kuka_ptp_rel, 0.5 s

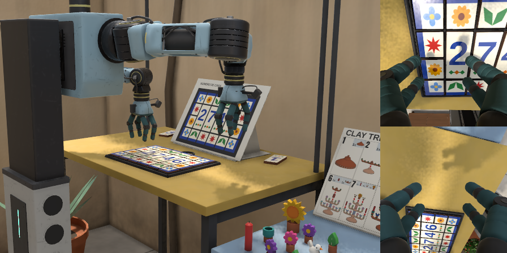R joints 101 79 -109 124 -93 82 34, 383 -307 170, 0 0 -100, -98 -19 0, 61, tips 19 -39 131, 19 38 131, -19 38 131, -19 -39 131. L joints 57 49 -80 118 -116 86 -22, 383 153 75, 1 0 -100, 0 -100 0, 61, tips 19 38 131, 19 -39 131, -19 -39 131, -19 39 131. Torso joints 792. Base. Camera -664 -1268 442, 66 73 -19, 74 -67 1

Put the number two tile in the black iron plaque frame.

R: PTP_REL {A1 -0.01, A2 -0.03, A3 -0.01, A4 -0.09, A5 0.02, A6 -0.02, A7 -0.06}
R: GRIP(61.4)
L: PTP_REL {A1 5.19, A2 14.86, A3 7.87, A4 6.32, A5 12.26, A6 4.52, A7 -8.42}
L: GRIP(61.4)
